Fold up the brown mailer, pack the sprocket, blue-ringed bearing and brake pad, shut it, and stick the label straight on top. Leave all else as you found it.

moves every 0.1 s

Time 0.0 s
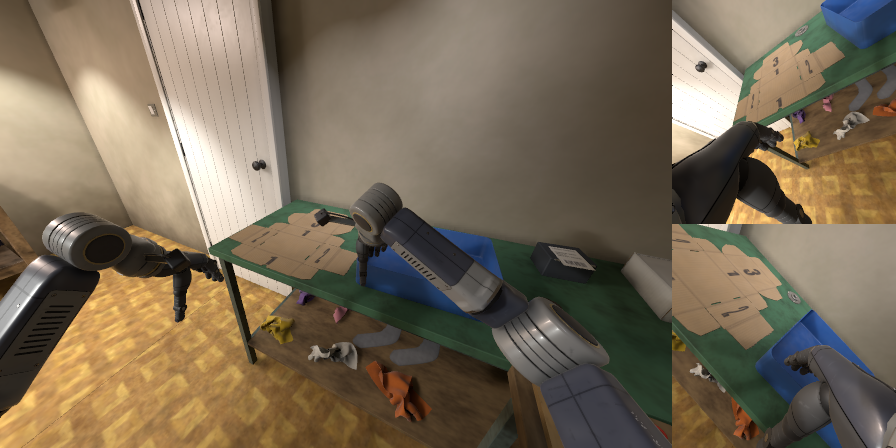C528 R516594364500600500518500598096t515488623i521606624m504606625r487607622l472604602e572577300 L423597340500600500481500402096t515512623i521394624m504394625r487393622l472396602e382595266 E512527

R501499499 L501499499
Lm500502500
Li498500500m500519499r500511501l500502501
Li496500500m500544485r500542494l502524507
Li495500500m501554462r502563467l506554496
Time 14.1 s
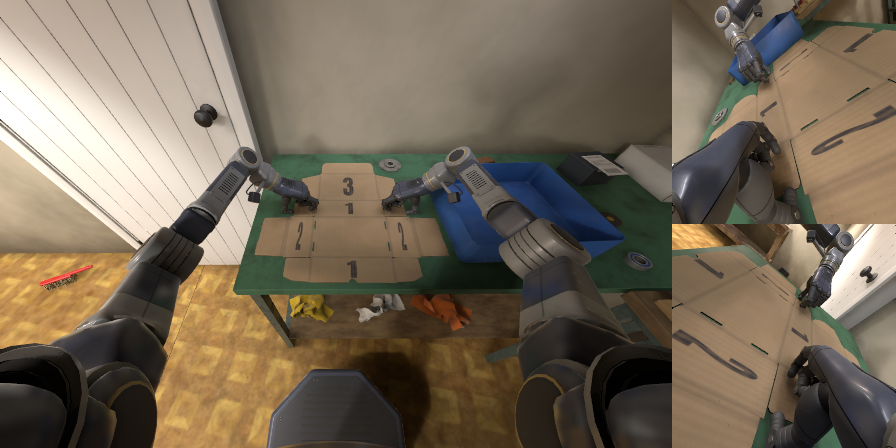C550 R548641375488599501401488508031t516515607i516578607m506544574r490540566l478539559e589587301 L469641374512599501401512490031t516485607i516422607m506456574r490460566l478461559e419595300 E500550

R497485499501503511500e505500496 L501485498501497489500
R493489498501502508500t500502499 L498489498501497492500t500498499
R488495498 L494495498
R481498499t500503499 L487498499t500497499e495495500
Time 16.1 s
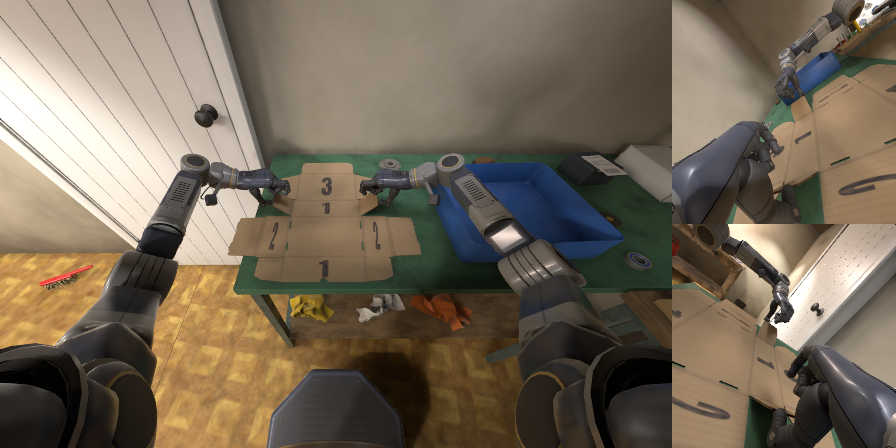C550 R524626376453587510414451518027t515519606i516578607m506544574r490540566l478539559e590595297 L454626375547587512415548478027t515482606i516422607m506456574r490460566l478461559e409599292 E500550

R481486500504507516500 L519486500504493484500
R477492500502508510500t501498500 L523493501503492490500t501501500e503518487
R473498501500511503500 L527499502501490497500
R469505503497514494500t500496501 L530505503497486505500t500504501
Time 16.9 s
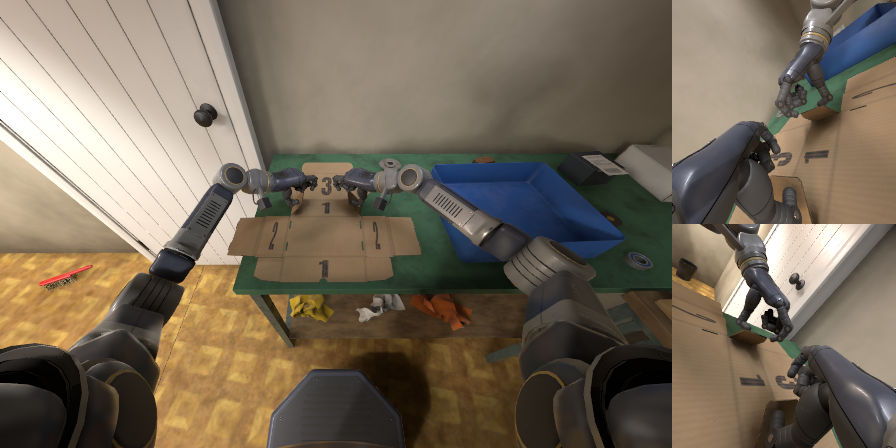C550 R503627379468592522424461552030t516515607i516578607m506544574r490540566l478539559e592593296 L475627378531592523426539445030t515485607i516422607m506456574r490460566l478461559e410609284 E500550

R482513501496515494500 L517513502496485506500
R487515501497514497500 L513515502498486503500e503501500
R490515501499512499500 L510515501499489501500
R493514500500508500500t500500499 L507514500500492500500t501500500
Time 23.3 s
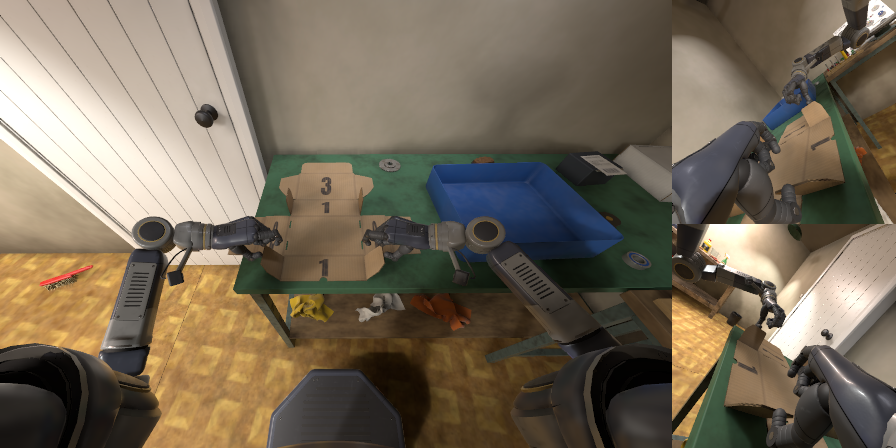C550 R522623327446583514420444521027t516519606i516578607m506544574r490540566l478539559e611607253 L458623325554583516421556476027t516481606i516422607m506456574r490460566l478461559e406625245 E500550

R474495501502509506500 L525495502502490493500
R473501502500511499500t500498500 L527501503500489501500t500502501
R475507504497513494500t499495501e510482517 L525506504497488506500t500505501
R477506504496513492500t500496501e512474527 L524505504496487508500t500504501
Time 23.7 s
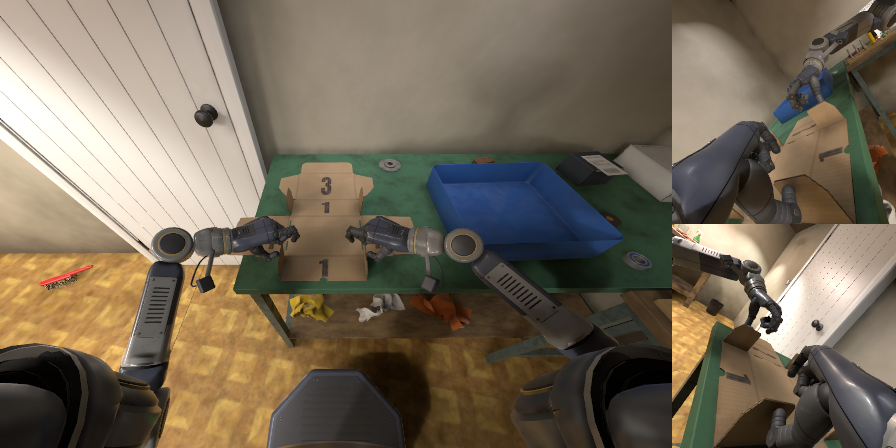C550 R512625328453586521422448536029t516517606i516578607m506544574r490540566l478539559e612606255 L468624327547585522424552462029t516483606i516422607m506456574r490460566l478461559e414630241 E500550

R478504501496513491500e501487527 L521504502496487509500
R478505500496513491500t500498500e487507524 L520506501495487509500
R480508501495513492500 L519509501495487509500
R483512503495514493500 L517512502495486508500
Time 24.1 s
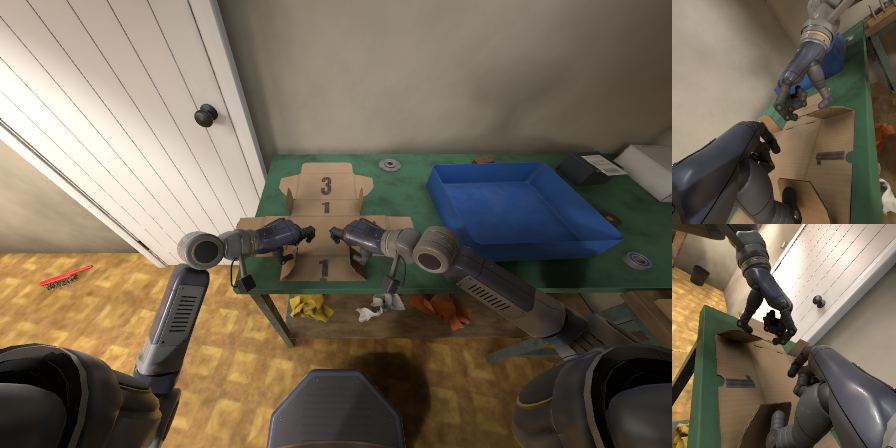C550 R503628328468592521424462553031t516515607i516578607m506544574r490540566l478539559e608606266 L476628328530592523427538443030t515485607i516422607m506456574r490460566l478461559e416631243 E500550

R486514504496515494500 L514514502496486505500
R490514503499514497500 L511515502498487502500
R492514501500511499500 L509515501500489501500t501500500
R494514500501507500500 L506514500501493501500e526508484
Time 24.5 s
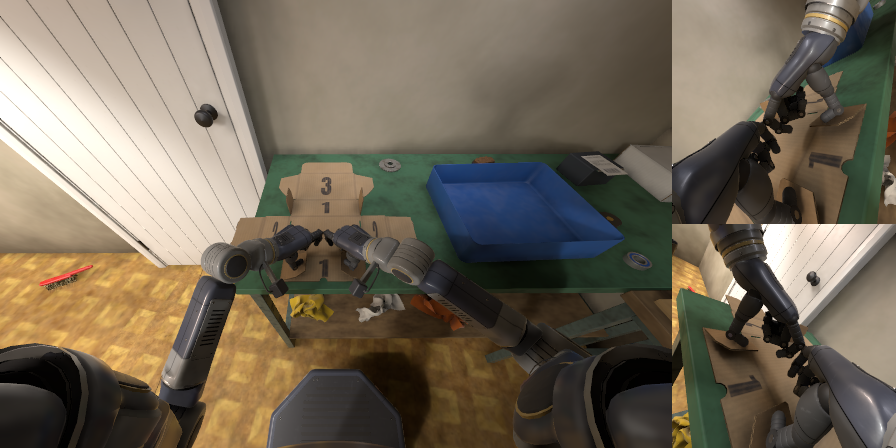C550 R499634330476594524434466567031t516516607i516578607m506544574r490540566l478539559e596618266 L481634329523594525437534430030t516484607i516422607m506456574r490460566l478461559e427635239 E500550

R496512500501504500500 L504511500e517504489
R498507500t501500500 L502506500500499500500e509502495
Le503501499
Ri500499500
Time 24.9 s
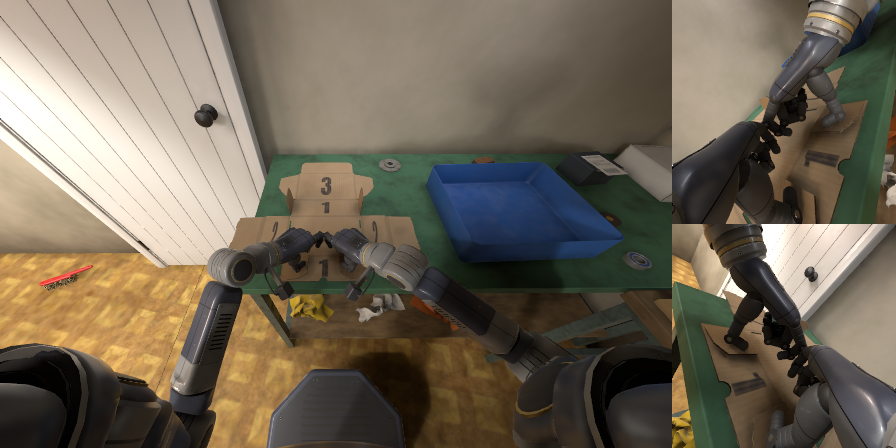C550 R498637330476594525436465569030t516516607i516578607m506544574r490540566l478539559e593621263 L481637330523594526439534429030t516484607i516422607m506456574r490460566l478461559e432636236 E500550

R499498499 L500498498
R501492498500496499500 L498492498500504501500
R504484498500492499500 L495484497500508501500
R508475498500488500500 L492475497500512500500
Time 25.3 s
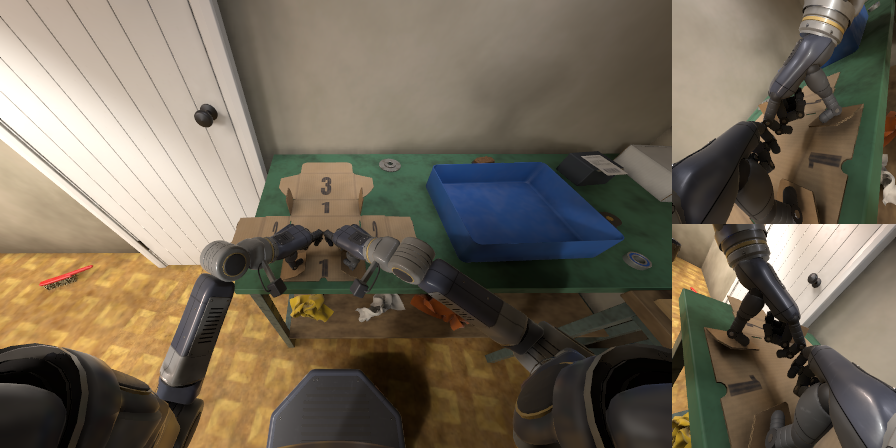C550 R500632330475594523431466563030t516516607i516577607m506544574r490540566l478539559e596617266 L480632329524594523433534434030t516484607i516422607m506456574r490460566l478461559e426635240 E500550

R512469498500484500500i500501500 L488469498500515500500t500499500
R516466501499483498500 L484466501500517501500
R521468506498483497500 L479468506499518503500
R527473512497483496500t499500500 L472474513497517504500
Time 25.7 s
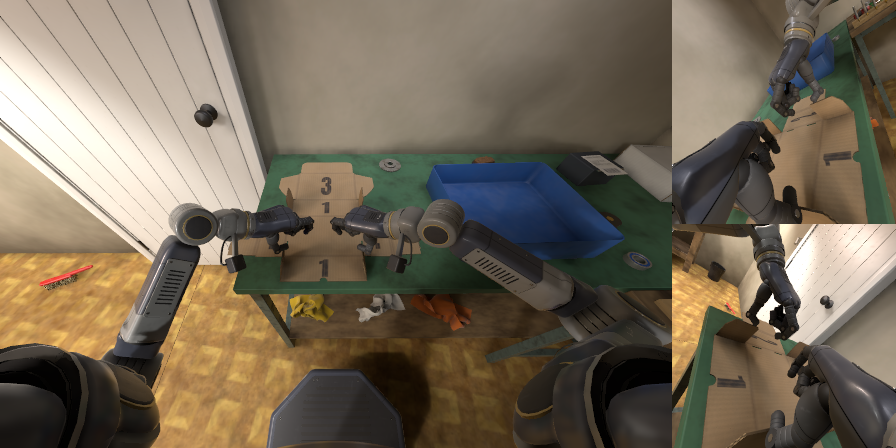C550 R508619331474595515416470544030t517516607i516578607m506544574r490540566l478539559e609597275 L472618330526595516417530453029t516483607i516422607m506456574r490460566l478461559e406623255 E500550

R533480517497485495500 L467480517497515505500
R536488518497487495500 L464489518497513505500e478468525
R537498518497489495500 L462499518497511505500
R538508517498491495500 L461508518498508505500
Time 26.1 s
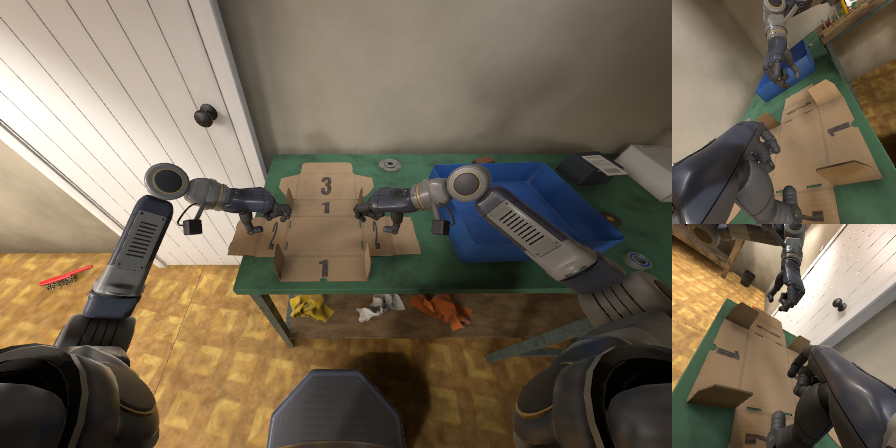C550 R524615340479598507407478529030t516516607i516578607m506544574r490540566l478539559e612589277 L455615338521598507408522468029t516483607i516422607m506456574r490460566l478461559e396610266 E500550

R532511514499494497500e501499499 L467511514499505504500
R518507507e501498500 L482507506
R505502500500499499500e500499501
hold
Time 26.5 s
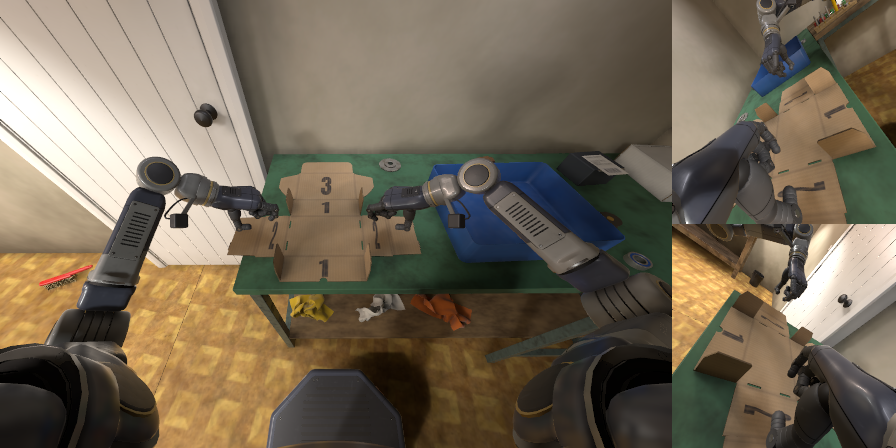C550 R530618342481598505405480525030t516516607i516578607m506544574r490540566l478539559e612588277 L449618341519598506406520471029t516483607i516422607m506456574r490460566l478461559e394607268 E500550

hold
hold
hold
R500500500 L501500500
hold
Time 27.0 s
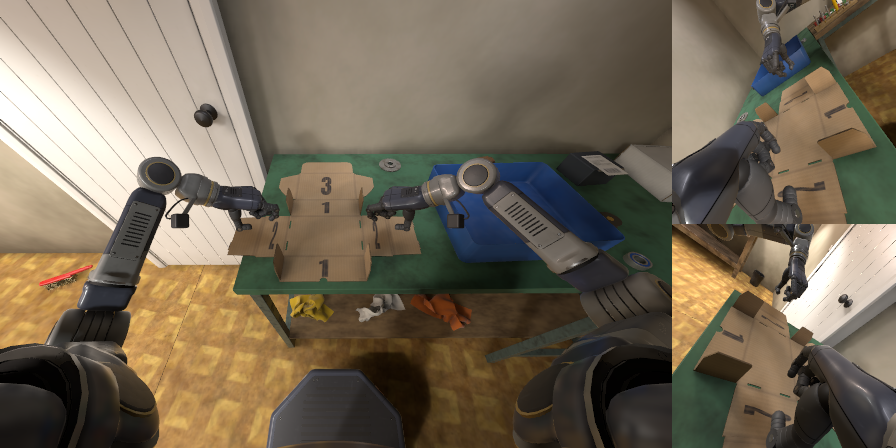C550 R530618343481598505405481525030t516516607i516578607m506544574r490540566l478539559e612588277 L449618341518598506406519470029t516483607i516422607m506456574r490460566l478461559e394607268 E500550

hold
R517507507499498498500 L483507506500503502500
R533514514499496496500 L467515514499505503500
R537519517499495496500 L462520517499505504500
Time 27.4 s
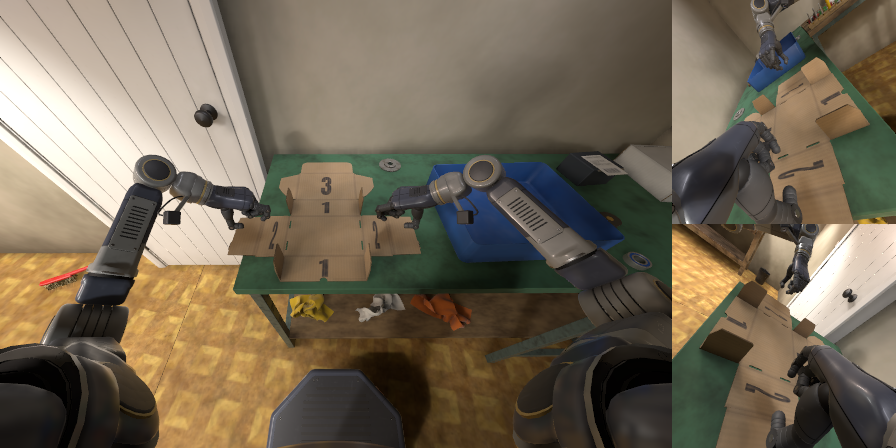C550 R539622347485599504404484522030t516516607i516578607m506544574r490540566l478539559e612589277 L439622345516599504405516475029t516483607i516422607m506456574r490460566l478461559e394605269 E500550

R535523515499496497500e497500504 L464522515499504504500e496489508
R532526512499498497500 L469525512500502504500e497492505
R527527509500499497500 L474527509500501503500e500496504
R519522506500499497500 L481522506500500502500
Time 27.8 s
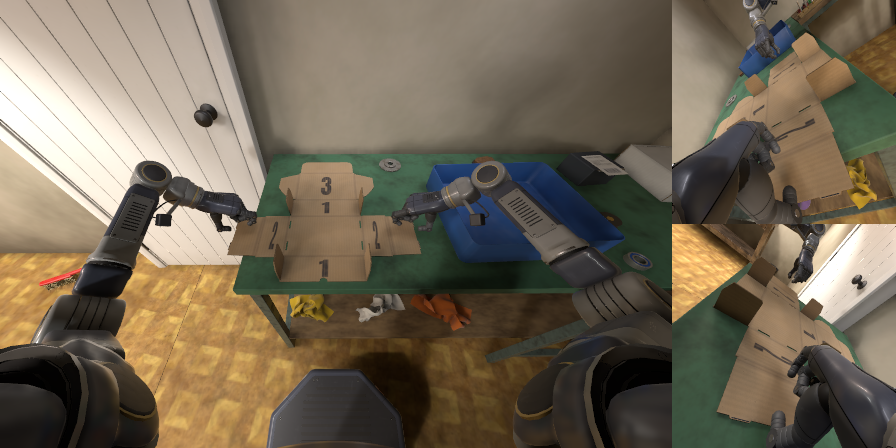C550 R552634352488599502402488519030t516516607i516578607m506544574r490540566l478539559e611590278 L426634350512599502403512478029t516483607i516422607m506456574r490460566l478461559e393602272 E500550

R512514504 L488514504500500502500
R505507502 L494507501
hold
R500499499 L500499499
hold
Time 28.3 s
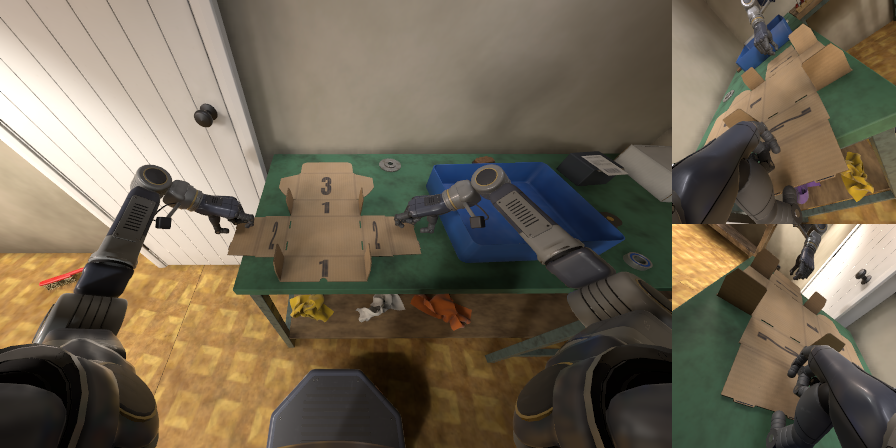C550 R555637353490599502402489518030t516516607i516578607m506544574r490540566l478539559e610591278 L424637351510599502403510478029t516483607i516422607m506456574r490460566l478461559e393602272 E500550

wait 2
R501499499
L500498499
hold
R500499499
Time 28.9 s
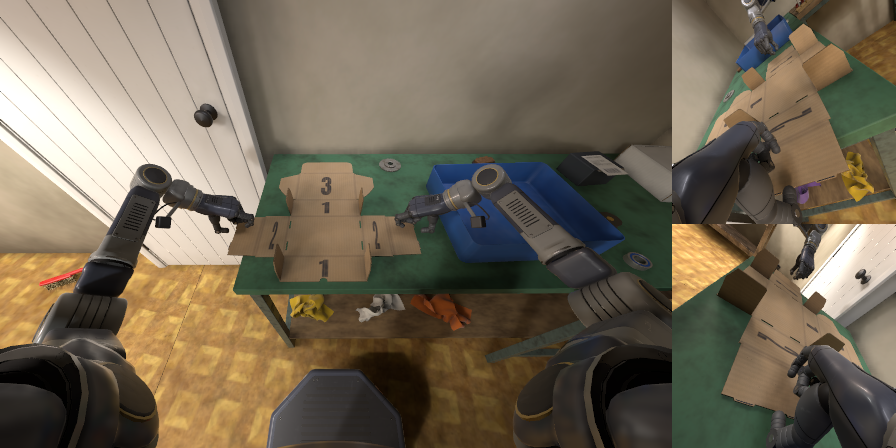C550 R555637353490599502402489518030t516516607i516578607m506544574r490540566l478539559e610591278 L424636351510599502403510478029t516483607i516422607m506456574r490460566l478461559e393602272 E500550

hold
hold
R499505500 L501505499
R499510500 L501511499
R499512500 L502514500
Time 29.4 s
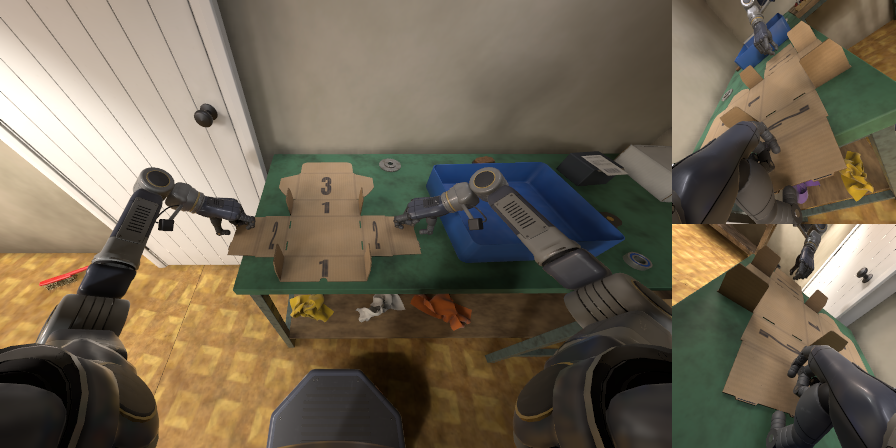C550 R555639354490599502402489518030t516516607i516578607m506544574r490540566l478539559e609592278 L424640351510599502403510478029t516483607i516422607m506456574r490460566l478461559e394603272 E500550

R498511500 L502512500500499500500
R497507500 L503506499
R495501499 L504501499
R493500499 L506499499
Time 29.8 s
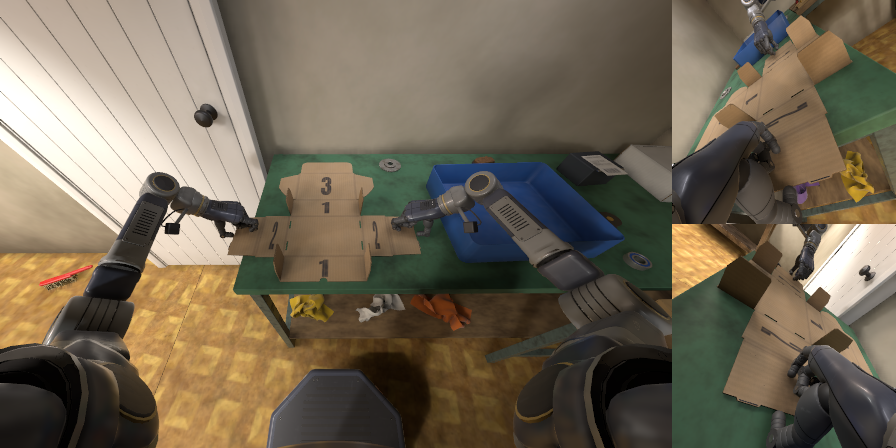C550 R553642354490599502402490518030t516516607i516578607m506544574r490540566l478539559e608594279 L426642351510599502403510477029t516483607i516422607m506456574r490460566l478461559e395605272 E500550

R493500499 L507499499
R496498499t501501500 L505497499
R497496499500500501500 L504494500500500499500t500499499
R497490500501502505500 L503489500501499495500
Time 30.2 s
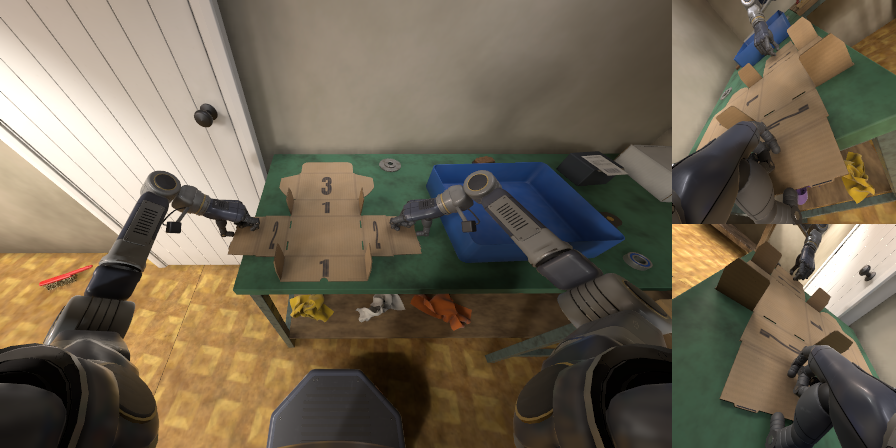C550 R552641354489599502402489519032t516514608i516578607m506544574r490540566l478539559e608594279 L427640351511599502403511477031t515486608i516422607m506456574r490460566l478461559e395605272 E500550

R497484500502504510500t501503498 L502485500503496490500
R495479499503505514500e503508488 L504480499504494486500
R493476499504506516500t501504498e502510486 L507476499504494484500t501497498
R490476499505507517500t501504498 L509476500505494483500
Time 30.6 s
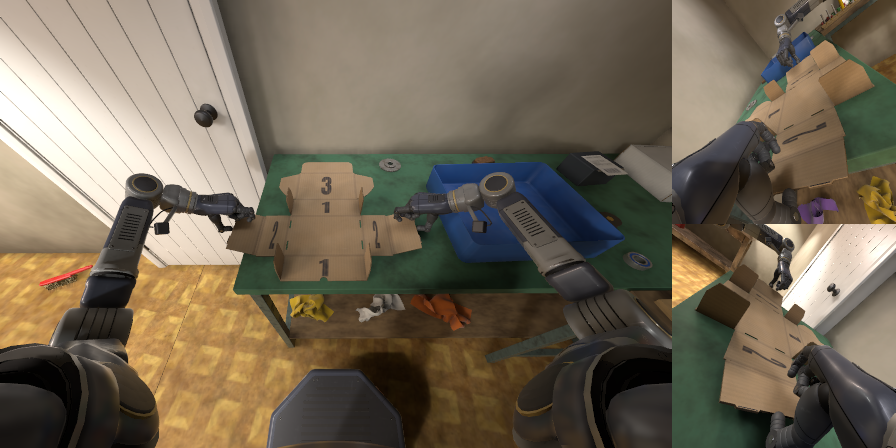C550 R551632355470595509409469526031t516515607i516578607m506544574r490540566l478539559e610597274 L428631352530595510410532470031t515485607i516422607m506456574r490460566l478461559e395608269 E500550

R488477499506507518500t501504498 L512478500506493483500t502496498
R486480499506506517500 L514481500506494483500e507515489
R483484500506505516500 L516484500505496484500
R480491500505503514500 L518490500505497487500
